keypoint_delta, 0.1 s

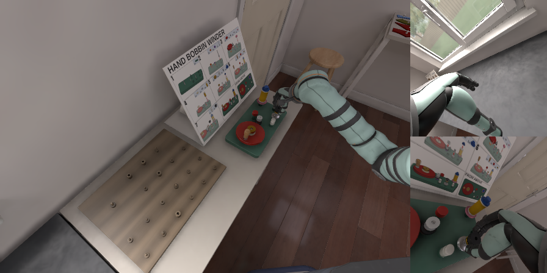R 288 534 546, 1 100 0, -10 0 99, 26, tips 13 20 104, 20 58 105, 5 58 105. L -111 293 -304, 0 100 0, 100 0 8, 81, tips 13 10 103, 18 -89 104, 3 -90 105. Base. Camera 612, 2 79 61, 100 -3 0

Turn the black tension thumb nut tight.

R501500500519499503478499498t500500500i500501500m500501500 L499500500 B500500500
